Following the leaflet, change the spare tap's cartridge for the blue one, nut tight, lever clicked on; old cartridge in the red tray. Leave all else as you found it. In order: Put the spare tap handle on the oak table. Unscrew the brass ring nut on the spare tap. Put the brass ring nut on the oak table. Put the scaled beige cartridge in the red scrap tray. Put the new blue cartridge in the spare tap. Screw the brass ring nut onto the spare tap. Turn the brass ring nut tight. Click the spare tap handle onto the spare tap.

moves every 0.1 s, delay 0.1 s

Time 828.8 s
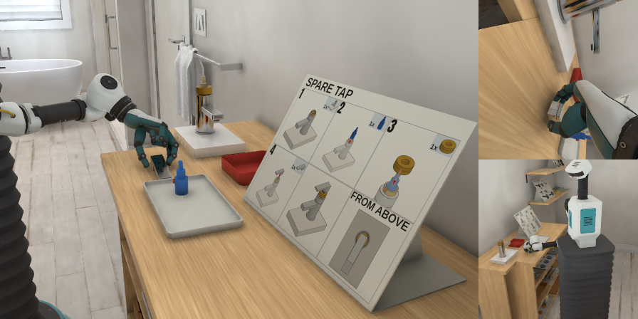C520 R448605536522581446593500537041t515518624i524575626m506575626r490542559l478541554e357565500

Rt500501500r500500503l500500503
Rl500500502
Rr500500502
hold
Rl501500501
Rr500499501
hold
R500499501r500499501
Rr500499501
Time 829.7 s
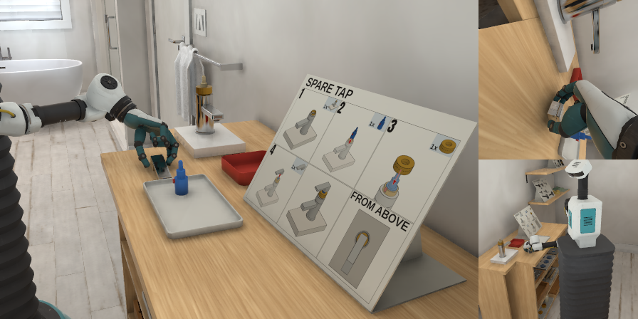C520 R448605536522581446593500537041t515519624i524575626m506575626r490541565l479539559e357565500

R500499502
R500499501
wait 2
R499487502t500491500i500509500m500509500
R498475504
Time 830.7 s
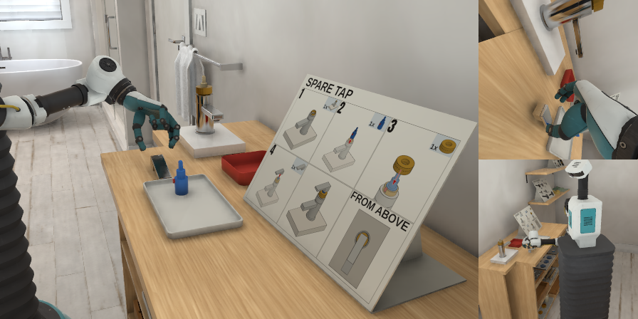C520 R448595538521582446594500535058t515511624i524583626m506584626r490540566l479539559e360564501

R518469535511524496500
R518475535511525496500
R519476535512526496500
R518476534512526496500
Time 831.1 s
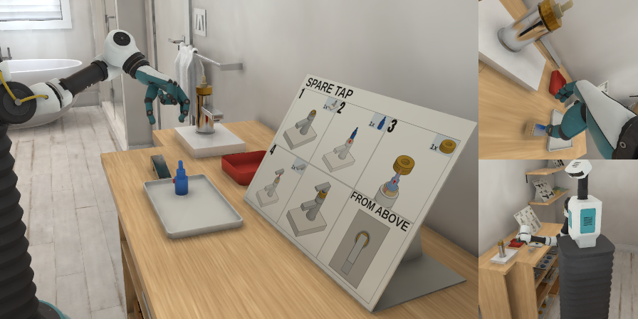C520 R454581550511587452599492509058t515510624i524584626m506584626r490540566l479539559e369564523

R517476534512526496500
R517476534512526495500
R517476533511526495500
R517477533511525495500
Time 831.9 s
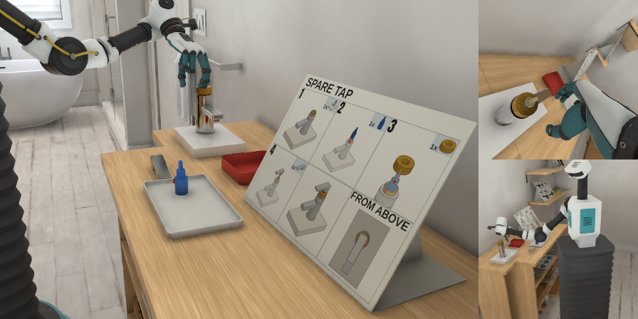C520 R468564578496598482577491437058t515510624i524584626m506584626r490540566l479539559e389540560

R512480526510521496500
R509484520508517497500
R504491511505509498500
R501495504
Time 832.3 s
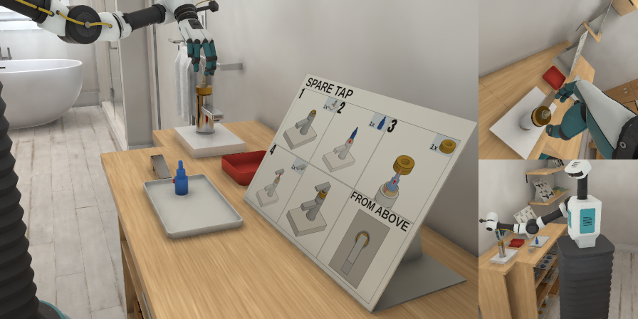C520 R474556591499600497553498415058t515510624i524584626m506584626r490540566l479539559e396522571

R498498500500500500500
hold
hold
hold
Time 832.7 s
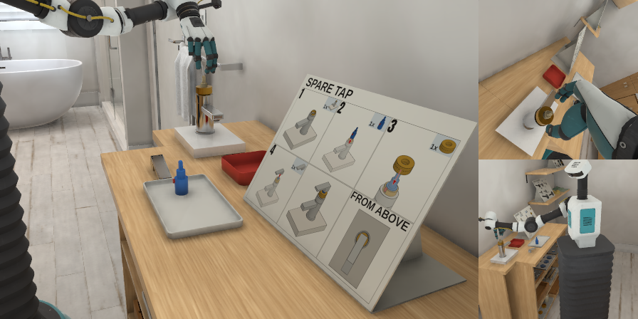C520 R476555593500600500549500413058t515510624i524584626m506584626r490540566l479539559e396520572

hold
hold
hold
R498498498
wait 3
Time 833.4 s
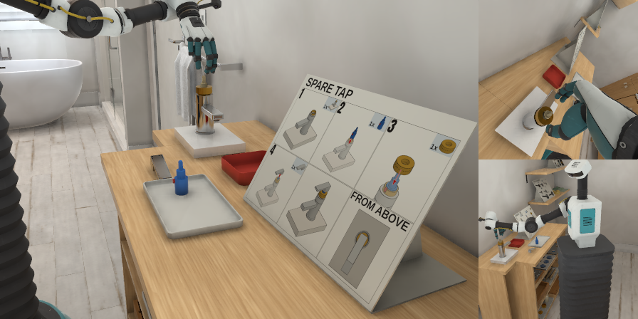C520 R475555592500600500549500413058t515510624i524584626m506584626r490540566l479539559e396521571

R498518499t500502500m500499500
R498536499t500507500i500498500m500497500r500500499
R497540498t500502500m500498500r499500500
R498526499t500504500m500498500
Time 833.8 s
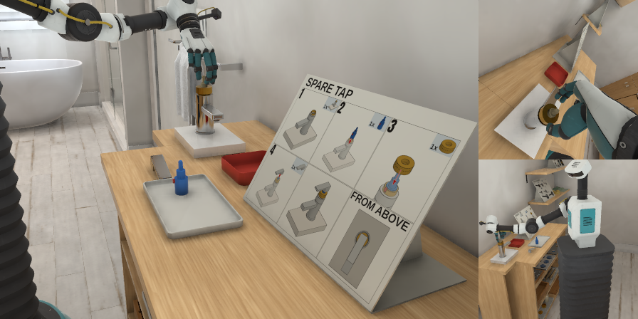C520 R475564592499600500549500413053t515514624i524583626m506582626r490540566l479539559e396523571

R498513500t500498500
R498503500
Rr501500500
Rt500506500i500494500m500493500
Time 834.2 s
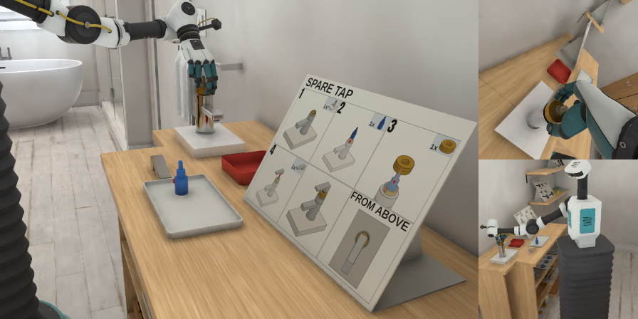C520 R475570592500600500549500413053t515513624i524582626m506581626r489540566l479539559e395524570

Rt500511500i500488500m500488500
Rt500501500i500498500m500499500
Rt501509498i499498499m500497498r500500499
Rt502523495i499493498m500491496r500500497l500500498
Rt503534490i498485497m499485495
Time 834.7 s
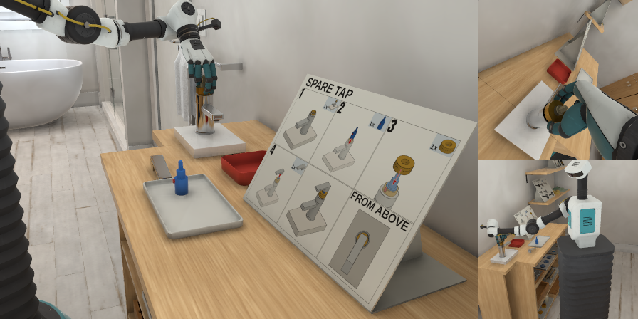C520 R475570592500600500549500413045t515516625i524576626m506575626r490540566l479539559e395524570

Rr500500497l501500497
Rt503534490i498483497m500483495r500500497
Rm500483495l501500498
Rt503534489i499484496r500500497l500500498
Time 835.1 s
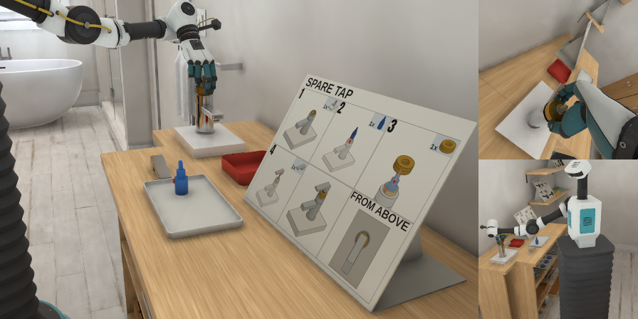C520 R475570592500600500549500413040t515519624i523574625m506574625r491540562l479539556e395524570

Rt503533490i499485496m500485495l500500498
Rt503532491i498487497m500486496r499500497l500500498
R499498500500498500500t502530492i498488497m500487496r499501498l500501498
R499498500500493499500t502529492
R498497500500486499500t502528492m500487496r500501499l500501499
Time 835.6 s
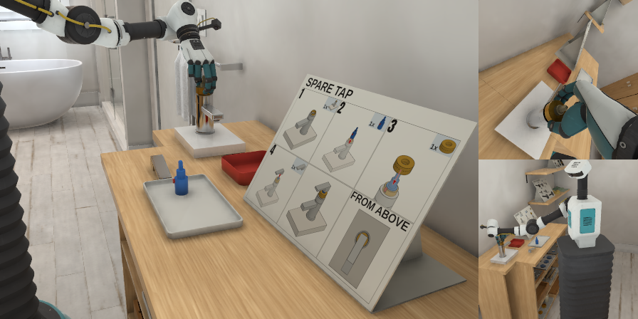C520 R475570592499600500549500413040t515519624i524574625m506573625r490540558l479540553e395524570

R498498500500477500500i499489497m500488496r500501499l500501499
R499498500500467500500t502528493
R499498499500456500500t502529492i499487498m500487496r500501499l500501499
R499498499500449500500t501520496i499492499m500491498
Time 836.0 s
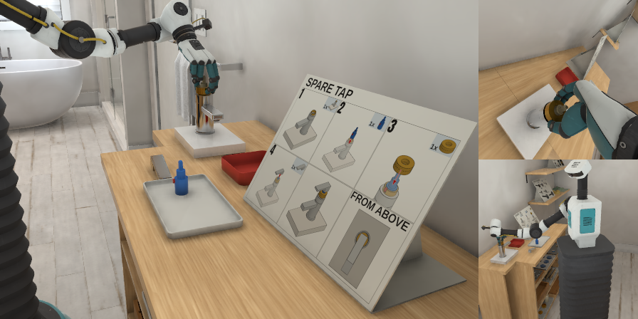C520 R475570592499600500568500426040t515519624i524574625m506574625r490541557l478541552e391535565

R499498499500443500500t500505500i500498500m500498500
R499498500501441499500t500501500i500499500m500499500r500499501l500499501
R499498500501439500500m500499500
R498498500501439500500i499500500r500499503l501499502
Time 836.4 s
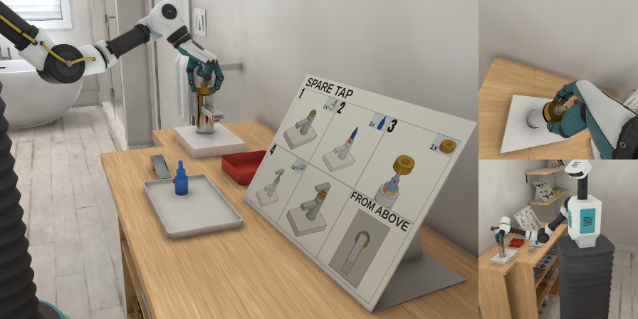C520 R475570592500600499600500500042t516517625i524575625m506574626r490541556l478542551e388548549

R498498500501440500500t499508499i499498500m500497499r500500508l501498507
R498498501501441500500t499512498i499495499m500495498r500500506l501499505
R498498501501443501500t499517497i500491499m500492498r500501500l500500501
R498498500501446501500t500518497i500490498r500500497l500500498
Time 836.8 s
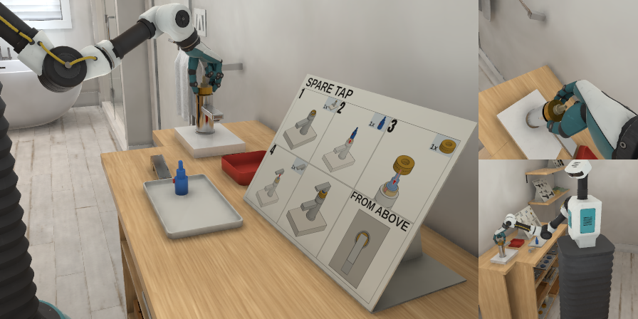C520 R475570592500600499575500567042t516518625i523576626m506574625r490540562l479540556e396546533

R498498500501451501500t500517497m500492498r500500497l501500498
R498498500501457501500t500515497r500500497l501501498
R498498500501460501500t500513498i499493499m500493498l500500498
R498498500501466501500t500506499i499497499m500497499r500500499l500500499
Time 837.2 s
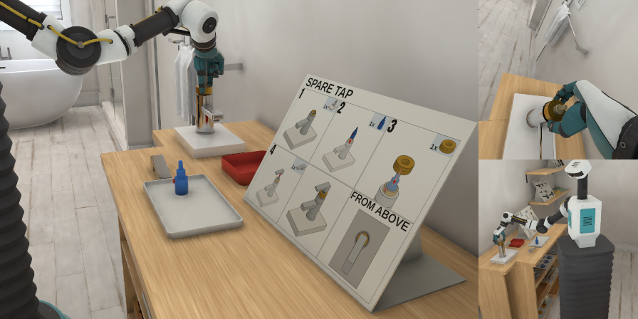C520 R476570592500600499506501600041t516519625i524575625m506574625r490541560l479540555e406535535

R497498500500474500500t500499500i500501500m500501500r500500502l500499501
R497498499500479500500t500498500i500502500m500503500r500500502
R497497499500488500500t500496500i500504500m500504500
R498497499500502500500t500495500i500506500m500506500r500500502l500500502
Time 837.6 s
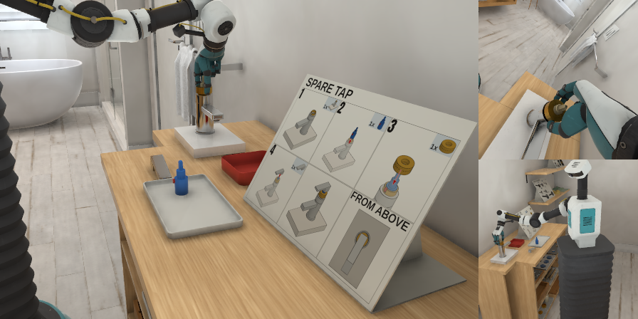C520 R476570592500600500469500595043t516517625i524576625m506575625r491541560l479540554e412520545

R497498499500513499500t499496500i500503500
R497498499500519500500m500502500r499500503l500499502
R497497500500527500500l500500502
R498498500500535500500r500500502
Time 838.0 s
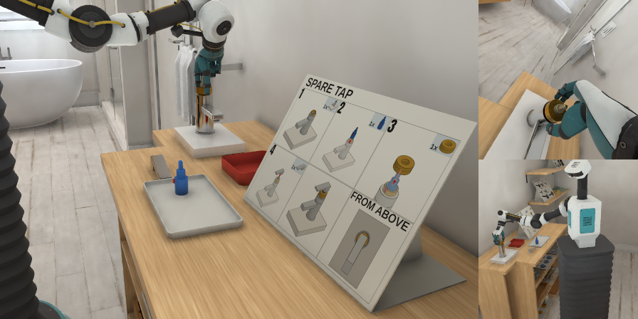C520 R475570592500600500477500597054t515513625i524581625m506581625r490540563l478539557e410526541

R497499500500540500500i499500500r500500502l501500502
R498498500500544500500r500500502
R498498501500549500500
R498499501500553500500
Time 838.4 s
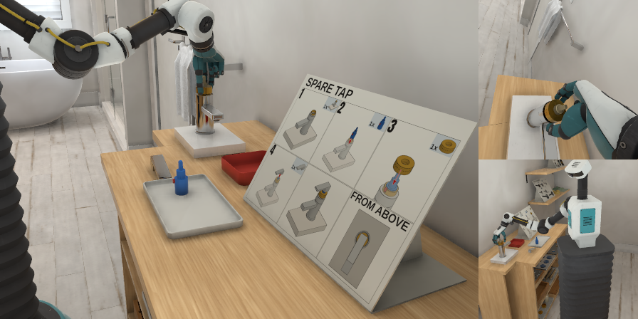C520 R475570592500600499530501595054t515512625i524581625m506581625r490540565l479539559e403540531

R498499501500556499500
R498498501500559499500
R499498501500561500500
R499499501499563500500
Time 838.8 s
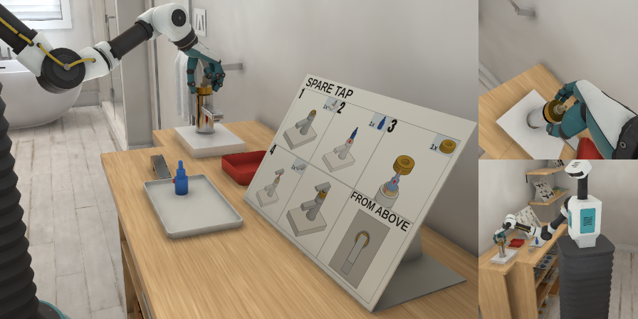C520 R475570592500600500582500557054t515512625i523581625m506581625r490540566l479539559e392549538

R499499500498563500500
R498498501498561500500
R498497500499556500500
R498497500499551500500t500505500i500495500m501495500
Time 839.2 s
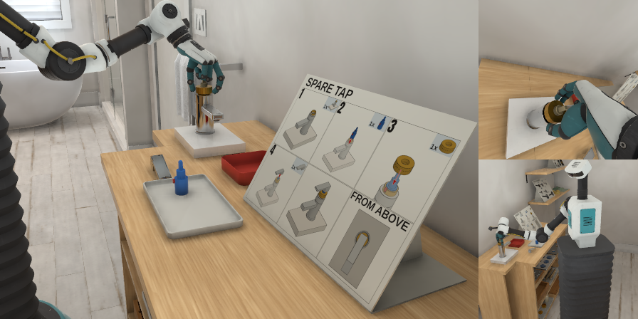C520 R475570592500600501593501464054t515512625i523581625m506581625r490540566l479539559e388544556

R498498499499544500500
R498497500499534500500t500505500i500495500m500495500
R498498500499511500500t500504500i500495500m500496500
R498497500500486500500t501507499i500497500m500497499
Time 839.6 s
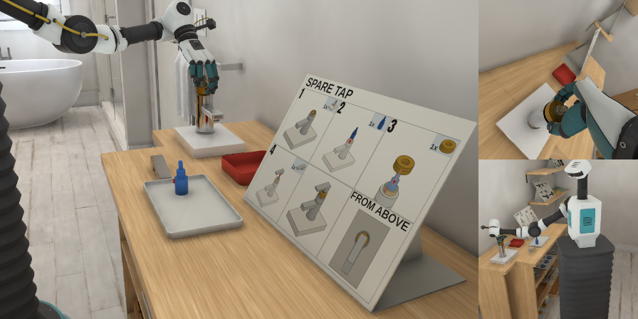C520 R475570592500600500556500417045t515516625i523576625m507576625r490540566l479539559e394528568

R498498499500466500500t501519496i499492499m500491497r500500497l500501498
R498498499500456500500t502530492i499487497m499486495l500500497
R498498499500450500500t501525494i499489498m500488497r500500497l501500497
R499497499500445500500t500524494i499488497m500487497r500500497l501501498
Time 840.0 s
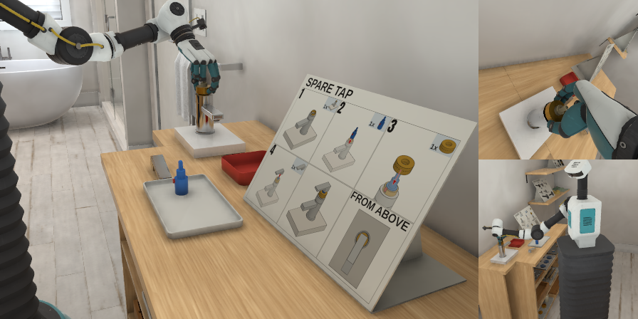C520 R475570592500600500581500442040t516519624i523574625m506574625r490540564l479539558e390539562

R499497499500440500500t499521495i499489498m500489497l501501498
R499497499500438500500t499518496i499491498m500491498r500500497l500500498
R499497499501437500500t498516497i499492499m500492498l500500498
R499497499501439500500t498514497i499493499m500493498r500501497l500500498
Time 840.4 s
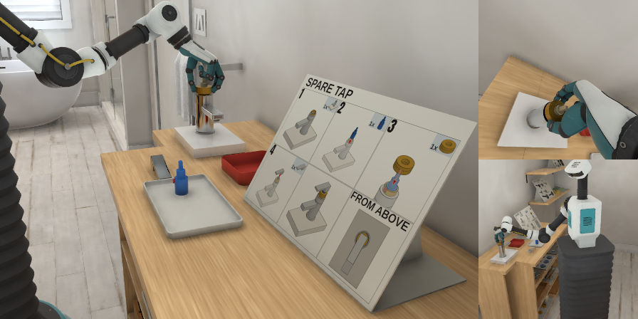C520 R475570592500600499600500508040t516519624i524574625m506574625r490541561l479540555e389549545

R499497499501440500500t498513498i499494499m500493499l500501498
R499497499501443500500t498512498r500501498l500501498
R499497499501447501500m500493499r500501498
R499497499501451501500t497512498l500501499
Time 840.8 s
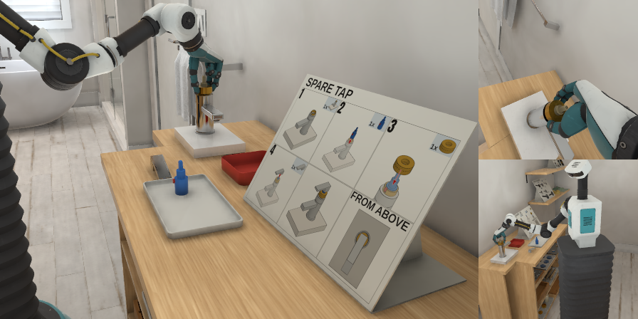C520 R475570592500600499561500579041t516518624i524574625m506575625r490541558l479540552e399544531

R499497499501455501500r499501499
R500497499500458500500t497511498i499495499m500494498
R500497499500465500500t499505500i500498500m500497500r500501500
R499497499500474500500t501499500i500501500m500501500r501500500
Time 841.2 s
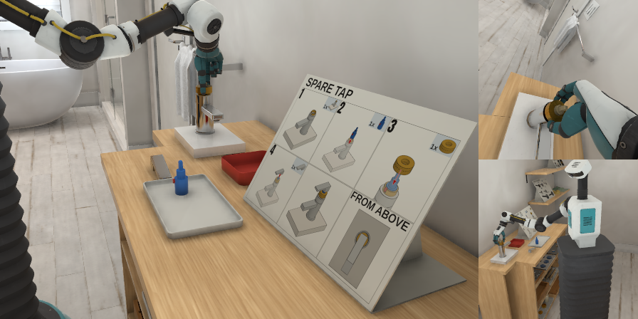C520 R475570592500600500492500600041t515518624i524575625m506574625r490542556l478542551e408531537

R499498499500479500500t501497500i500502500m500503500
R498498499500487501500t500495500i500504500m500504500r500499500
R497497500500501501500t499495500i500504500m500506500r500499502l501498502
R496497499500513500500t499497500i500504500m500504500r500499504l500499503
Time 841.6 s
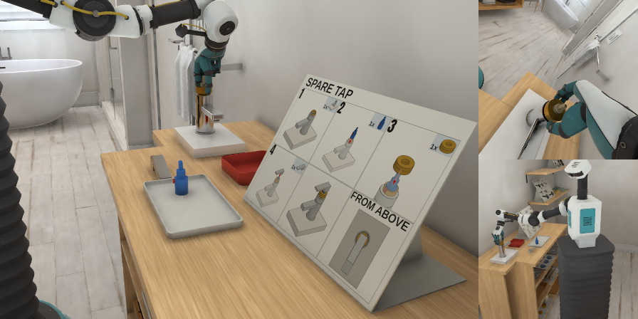C520 R476570592500600500463500593048t516515625i524578625m506578626r491542556l478542551e413518546

R496498499500520500500i500501500l500499503
R497498499500529500500r499499506l500499506
R497498500500536500500
R497498500500540500500m500499500r500500504
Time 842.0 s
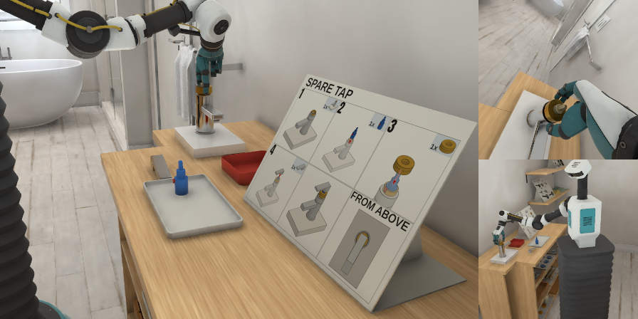C520 R476569592500600500489500599054t515512625i524581625m506581626r490541561l478540555e409530538

R498498501500545500500r500500502
R498499501500549500500l501500501
R498499501500553500500r500500501
R499498501500557500500
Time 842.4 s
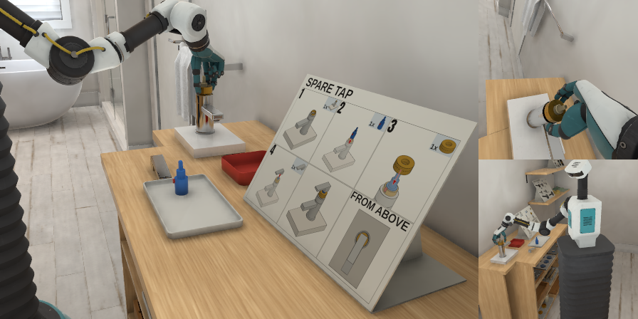C520 R475569592499600500548501588053t515512625i524581625m506581626r490540565l479539559e400543531

R499498501500560500500
R498499500499561499500
R498499500499562500500
R498499501499562500500
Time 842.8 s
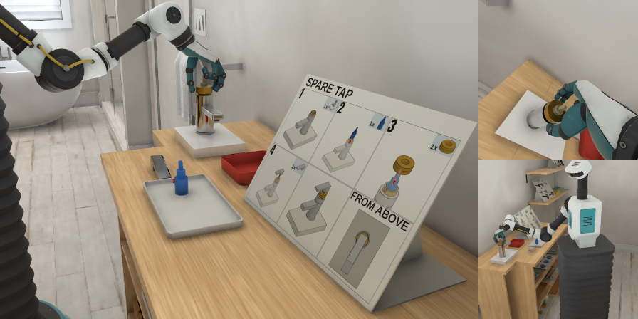C520 R475569592499600501597500525053t515512625i524581625m506581626r490540566l479539560e390549543

R499498501498561500500
R499498501498555500500
R498497500499550500500t500505500i500495500m500494500
R498497499499543500500
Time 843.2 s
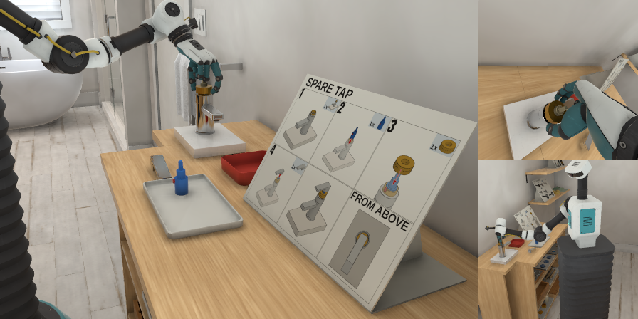C520 R475570592500600501584501446053t515512625i524581625m506581626r490540566l479539560e389540561

R497497500499534500500t500505500i500495500m500494500
R497497499499520500500t499500500i500496500
R498497499500508500500t501511498i499495499m500494498r500500499l500500499
R498498499t502523495i499490498m500489496r500500497l500500497
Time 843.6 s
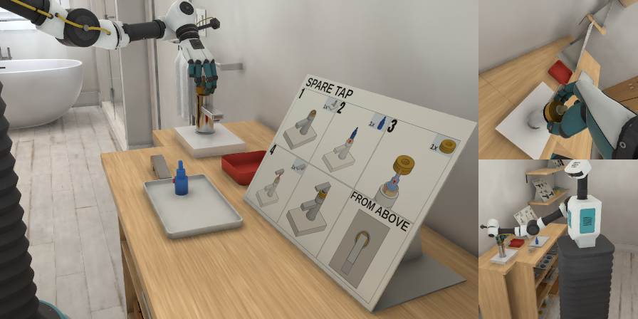C520 R475569592500600500550500413044t515516625i524575626m506575626r490540566l479539560e395525570

Rt503528492i498488497m500487495
Rt502524494i499490498m500489496r500500497l501500497
R498497500500493500500t502522495i499489498m500488497r500500497
R499497500500482500500t501520496i499490498m500489497l501501498
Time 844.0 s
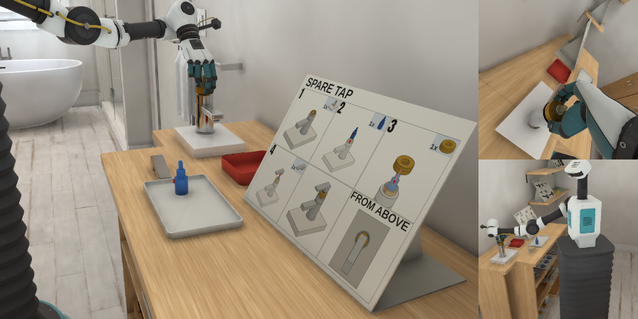C520 R475570592500600500548500412040t515519624i524574625m506574625r490540563l479539557e395525570

R499498500500469500500t501517497i499491499m500491498r500500497l500500498
R499498500500459500500t501515497i499493499m500492498l500500498
R498498500500454500500t501513498i499494499m500493498r500501497l500500498
R498498500500448500500t500512498i499495499l500501498
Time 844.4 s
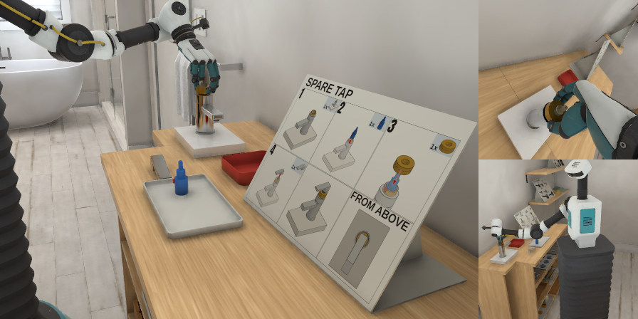C520 R475570592500600500572500431041t516518624i524574625m506574625r490540560l479540554e390537563

R499498500500441500500t500511498r500501498
R499498499500437500500m500494498r499501498l500501499
R498498499501437500500t500513498i499494499m500494499l500501499
R498498500501438500500t499514498m500493499r500501499
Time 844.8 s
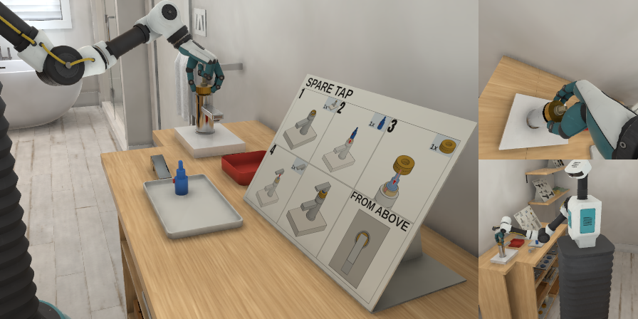C520 R475570592499600499600501510041t516517624i524574625m506573625r490541557l479541552e389548547

R498498500501440500500t499516497i499492499m500492498r500502499
R498498500501443500500t499515498
R498498499500446501500i499493499
R499498499500450501500t499514498m500493498
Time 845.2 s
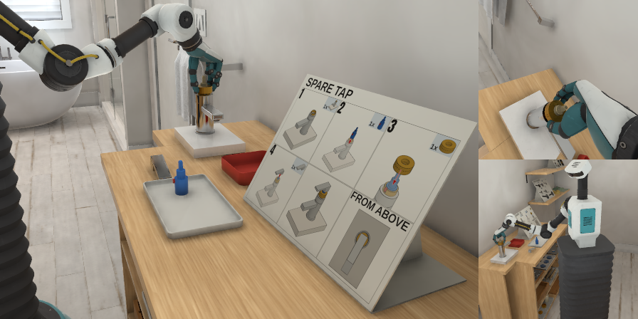C520 R475569592500600499567500575041t516518624i524574625m506574625r490543556l478541551e398545532

R499498499501454501500t499513498
R499498499501458501500t498512498i499494499
R499498499500463501500t499507499i500496499m500496499
R499498499500471501500t500501500i500499500m500499500
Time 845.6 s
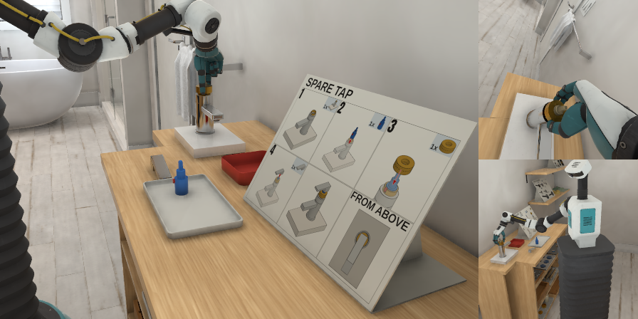C520 R475569592500600500498500600041t516518624i524574625m506574625r490543556l478541551e407533536

R498498499500477500500t500498500i500501500m500502500
R498498499500483500500t499496500i500504500m500504500
R497498499499496500500t499494500i500505500m500507500r500499501l500499501
R497497499499509501500t499496500i499505500r500499502l501498503
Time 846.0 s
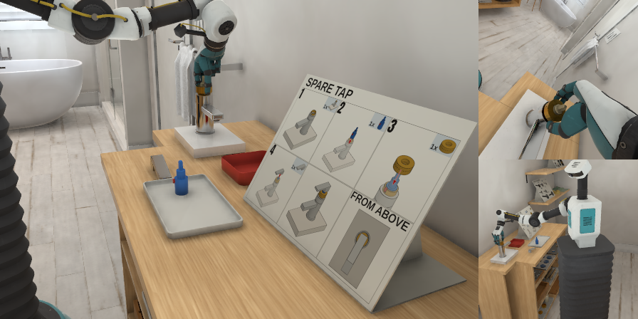C520 R476570592500600501464500593046t517516625i524577625m506576626r490543556l478541551e412519545

R496498498500517500500t499499500i499503500m500503500r500498506l501498505
R497497498500525500500i500501500r500499504
R497498499500533500500r500499506
R497498501500539500500r500499505l500500502
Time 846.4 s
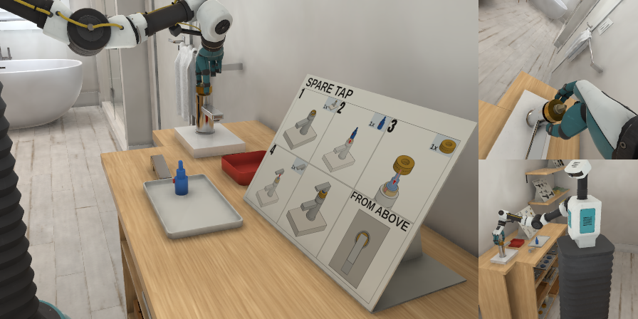C520 R476569592500600500478500598054t516512625i524581625m506581626r490541560l479539555e409528539

R497499501500543500500r500499503
R498499501500548500500r500500502l500500502
R498499501501552500500r500500501
R498498501501555500500l500500502
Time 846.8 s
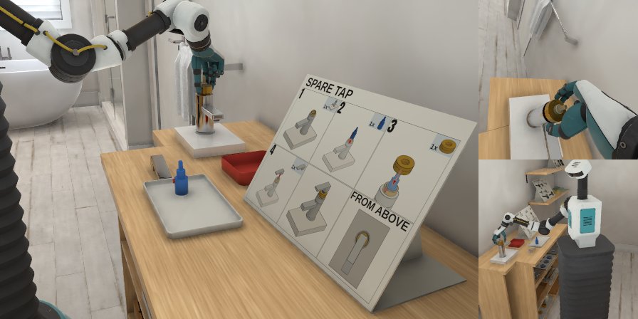C520 R475569592500600499533501594054t515512625i524581625m506581626r490540565l479539557e401542531

R499498500500558500500
R499498500499560500500
R498499501499562500500
R498499501499563500500
